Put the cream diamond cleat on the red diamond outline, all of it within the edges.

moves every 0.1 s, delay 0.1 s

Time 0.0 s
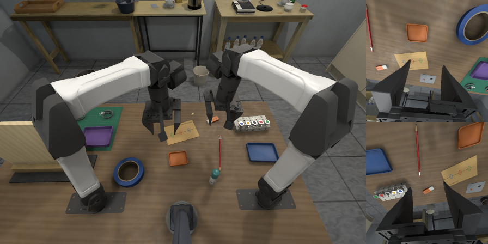C552 R536626347498600500400498497075 L480627338501600499400501500075

hold
R498501504501501499500 L495500501
R494502511501503498500 L488500504
R487503524504506498500 L475499506
R479504539507509499500 L459498509
R474506549509512499500 L446497508
R470507554510514499460 L438494506
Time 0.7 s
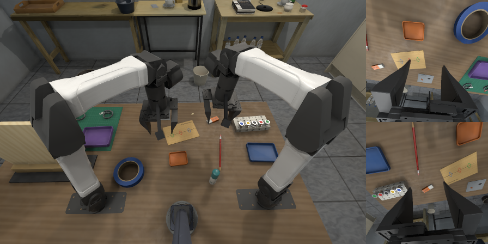C552 R533627352499600501400499500075 L473628340500600497400500498075

R469510557510515499460 L436493502
R469514558510516499471 L438495499
R470519557509516499500 L446497496
R470524555508516499500 L455499494
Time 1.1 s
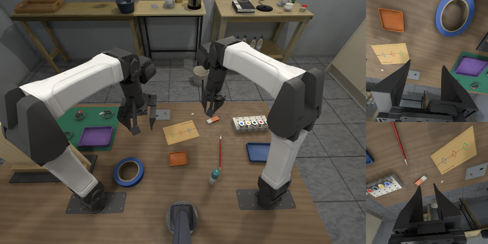C552 R525628366500600508401499512030 L455626341500600497400500495075

R470531554508516498500 L465501493
R470540554507516498500 L475501494
R473549551506515497500 L484501496
R476556547505514497500
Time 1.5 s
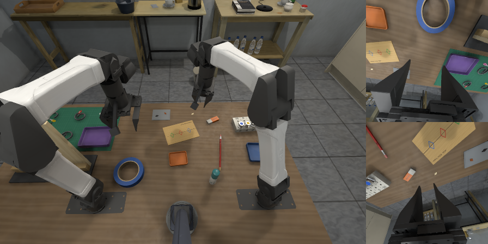C552 R518636380503599512403500525030 L444627340500600497400500497075

R480558539504512496500
R485555529502509496500
R489548519501507496500
R493539510500504497500
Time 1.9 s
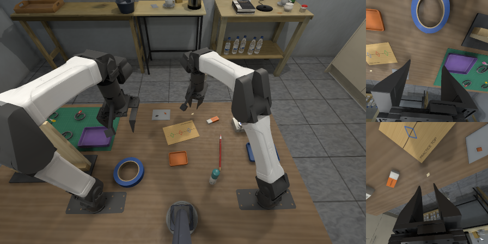C552 R514653390508599511406504535030 L443627339500600497400500499075

R495530505500503497500
R496521503
hold
R497514501500501498500
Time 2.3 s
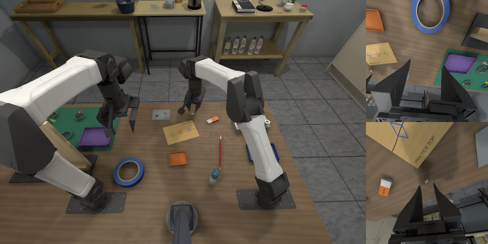C552 R513657391509599511407505537030 L443627339500600497400500499075

R498509500
R499500499500500500500
R500497499
R500496499
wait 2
R502509506502500497489
R505520512504500495500
R505525507500500495500
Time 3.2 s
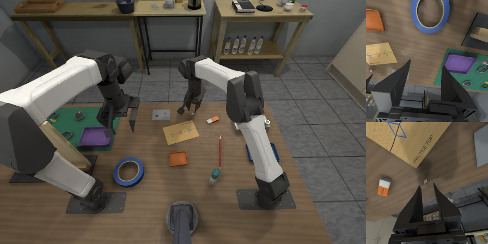C552 R513657391510599512407505537019 L443627339500600497400500499075

R504528499496500496500
R503529494494500496500
R503527493494500497500
hold
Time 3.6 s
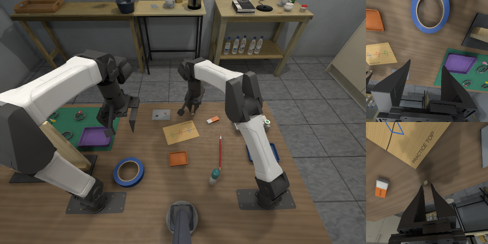C552 R514661392512599511407507537019 L443627339500600497400500499075

hold
R501515496
R501513496
hold
R501512496
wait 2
R501512496497500499497
hold
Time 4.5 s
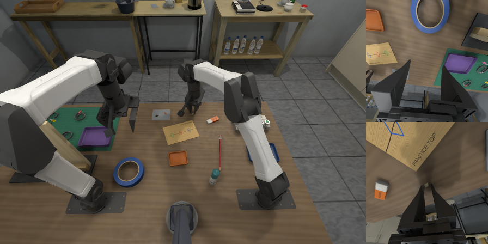C552 R514661391512599510407508537016 L443627339500600497400500499075

R501513496497500498497
hold
R501512497497500498497
hold
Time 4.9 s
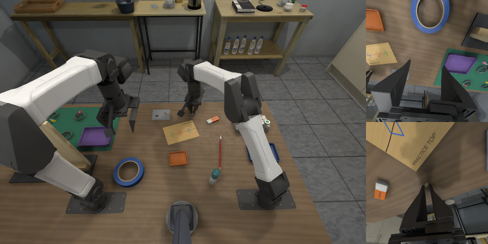C552 R514661391512599510407508537010 L443627339500600497400500499075

R501512497497500499497
hold
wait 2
R500503498499500500500
R498485502503500502496
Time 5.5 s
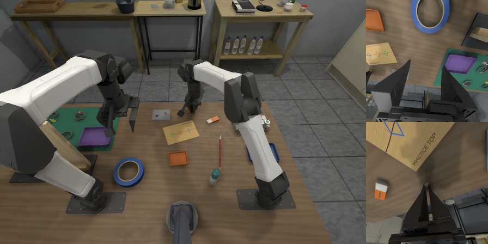C552 R514661391512599510407508537008 L443627339500600497400500499075

R495471500505497503497
R491459494505493505500
R488451487504488505500
R486449479502481505500
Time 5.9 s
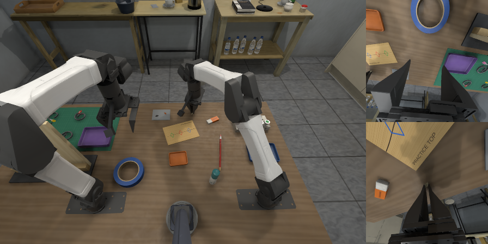C552 R513657391510599513406505533008 L443627339500600497400500499075

R482454475501476505500
R479462477502472505500
R478469478502471505500
R480473478502470505500
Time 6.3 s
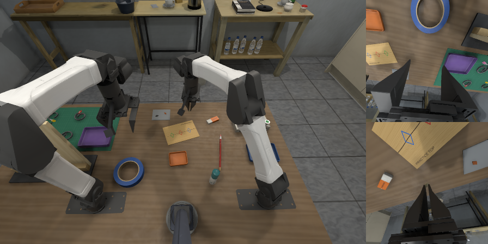C552 R508650386505599515401502515008 L443627339500600497400500499075

R483475476502470504500
R485478475501470504500
R485481476501470504500
R484484478502470505500
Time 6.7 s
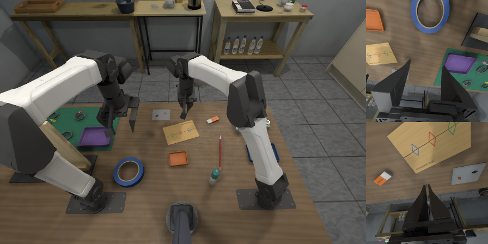C552 R504646378500599514401502487008 L443627339500600497400500499075

R484487479502470505500
R484488480502470505500
R483490480503469505500
R482492481503468506500
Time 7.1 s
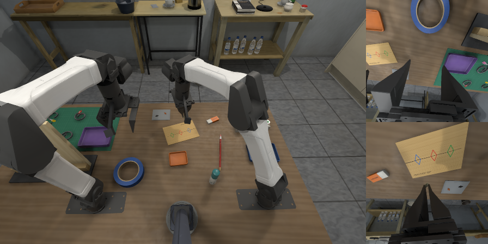C552 R501647372496599512407501462008 L443627339500600497400500499075

R483496479503467505500
R483500479502466506500
R484505480502468505500
R486510484502471505500 L499499500
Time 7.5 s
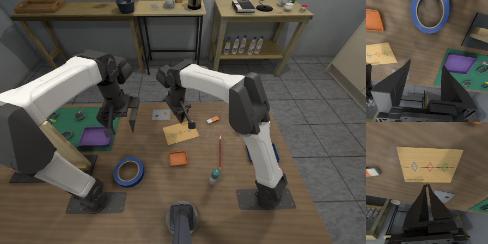C552 R499649365493599509419500441008 L443627339500600497400500499075

R488518487501476504500
R491529490499482502500
R493530494498488501500
R493524498
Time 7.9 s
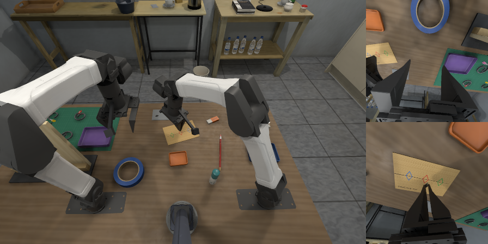C552 R498656361493600505431499427008 L443627339500600497400500499075

R493519500
hold
R497512499498498500500
R500505500499500500500
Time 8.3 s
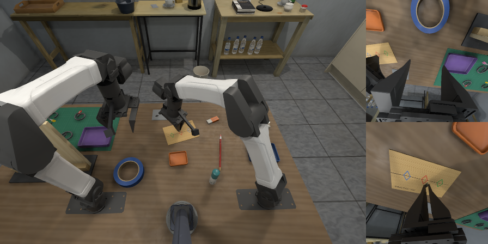C552 R498657362492599507432499427008 L443627339500600497400500499075

R502501501500501500500
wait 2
R507508503501500496500
R511515506502500492500
R509518503500500492500
R506520499498500494500
R504519497496500496500
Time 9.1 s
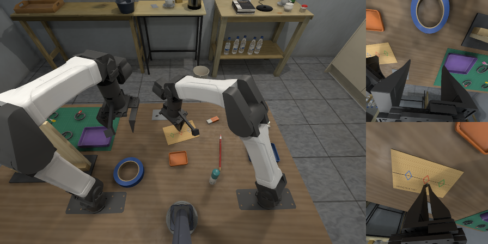C552 R499658363495600508432502427008 L443627339500600497400500499075

hold
R501505499499500499500
R500498500500500500500
R500497500501500501500
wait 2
R501506499499500499500
R503513498497500497500
R503517497
R504519496496500496500 L499499500
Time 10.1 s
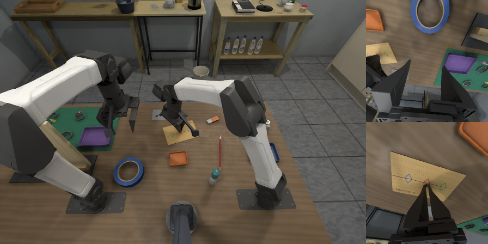C552 R499660363496600506432502427008 L443627339500600497400500499075

R503519496
hold
R503515497
R503514498
R503513498
R502512498498500498500
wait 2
R502512498498500498505
hold
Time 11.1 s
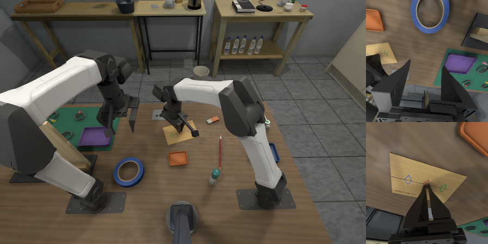C552 R499661362496600506432502427008 L443627339500600497400500499075

hold
hold
R502509499498500498504
R499494501501500501500
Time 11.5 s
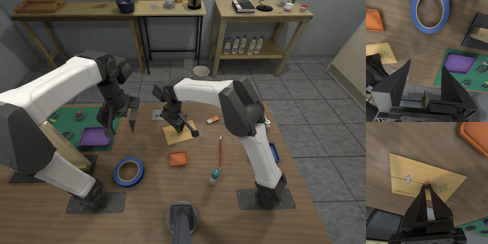C552 R499661363496600506432502427016 L443627339500600497400500499075

R496477503504500505500
R495463503505500506500
R497449502505500506528
R502434500505499506500
R508424497505499505536
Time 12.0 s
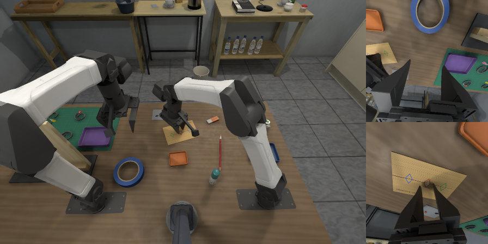C552 R499657363495600508432502427044 L443627339500600497400500499075

R518426487503499503500
R529435476499498499500
R534450469496498497500
R534464466494498496500
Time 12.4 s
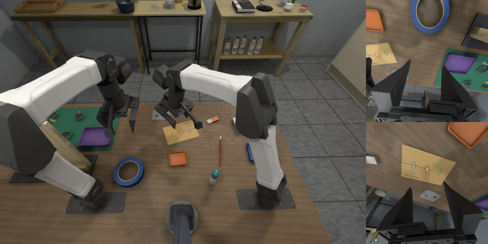C552 R503638360491599511432502427075 L443627339500600497400500499075

R530476470493498496500
R526486474
R519492481
hold
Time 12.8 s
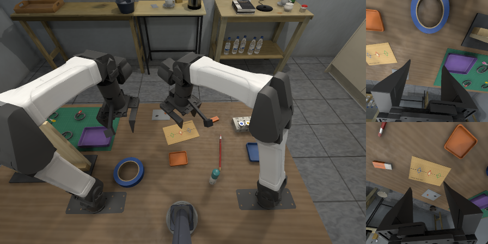C552 R509633355495600507432502427075 L443627339500600497400500499075

hold
L499499500
hold
hold
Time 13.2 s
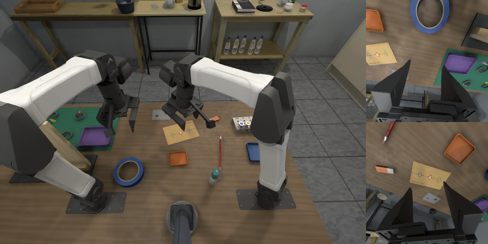C552 R509634354496600506432502426075 L443627339500600497400500499075

hold
hold
hold
hold
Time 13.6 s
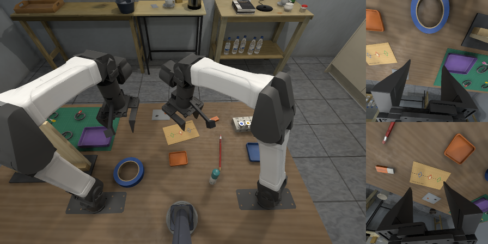C552 R509634354496600506432502426075 L443627339500600497400500499075

hold
hold
hold
hold
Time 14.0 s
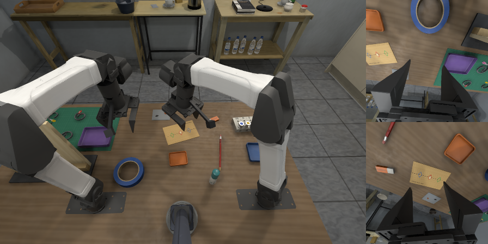C552 R509634354496600506432502426075 L443627339500600497400500499075

done
